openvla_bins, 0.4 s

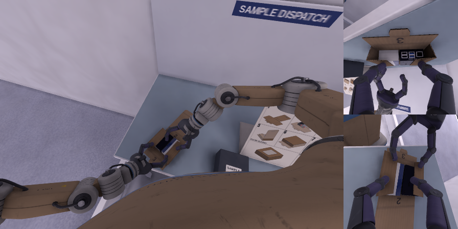R 4 129 603, -58 62 53, -75 -67 -3, 47, tips 0 -35 147, 0 29 147. L -59 167 602, 53 -19 82, -75 -55 36, 73, tips 0 48 146, 0 -42 147. Base. Head -18 57. Camera 644, 0 -54 -84

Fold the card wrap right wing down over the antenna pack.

152 98 131 162 94 113 101 128 132 128 128 128 128 129 128 128 129 128 129 48 128 111 126 128 148 124 128 128 128 128 128
